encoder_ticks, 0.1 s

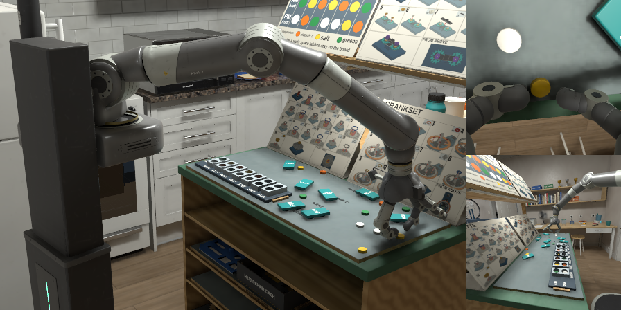R joints 58 72 18 57 -31 54 -44, 568 -544 30, 14 -3 -99, 97 -20 14, 26, tips 0 -26 158, 30 124 157, 0 23 160, -30 125 157. Torso joints 917. Base. Camera -692 -1242 702, 65 69 -32, 73 -69 0
2702,2866,2254,2701,1697,2664,1545,26,0,-26,158,30,124,157,0,23,160,-30,125,157,917,0,0,2048

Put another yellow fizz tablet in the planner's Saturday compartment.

2702,2876,2253,2696,1698,2656,1547,18,0,-23,158,30,124,157,0,18,160,-30,125,157,917,0,0,2048
